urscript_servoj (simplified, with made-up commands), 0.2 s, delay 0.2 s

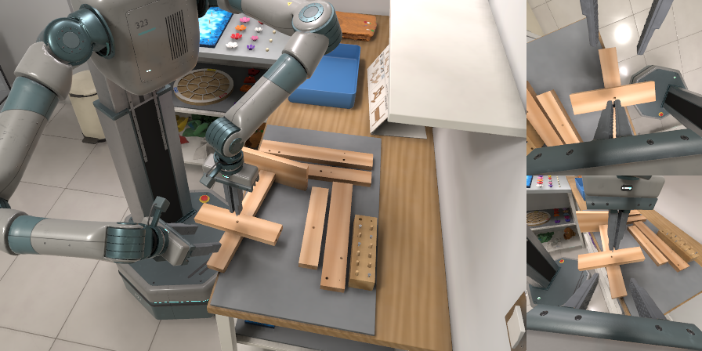R joints 33 59 -41 106 105 -70 117, 511 -240 924, -3 73 -69, 100 3 -1, 72. L joints 96 -4 -114 94 -84 69 25, 492 -112 915, -2 7 -100, -94 -34 0, 6. Torso joints 771. Base. Camera 1085 -629 1818, -49 51 -71, 73 68 -1
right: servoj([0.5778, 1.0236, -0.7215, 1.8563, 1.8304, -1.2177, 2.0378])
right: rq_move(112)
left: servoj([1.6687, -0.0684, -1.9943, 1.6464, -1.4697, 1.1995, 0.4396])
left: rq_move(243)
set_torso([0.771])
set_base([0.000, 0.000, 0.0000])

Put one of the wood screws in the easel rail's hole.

right: servoj([0.6433, 0.8663, -0.7343, 1.4182, 1.9827, -1.4922, 1.5836])
left: servoj([1.6689, -0.0682, -1.9943, 1.6473, -1.4696, 1.1993, 0.4404])
left: rq_move(255)
set_base([0.000, 0.000, 0.0001])
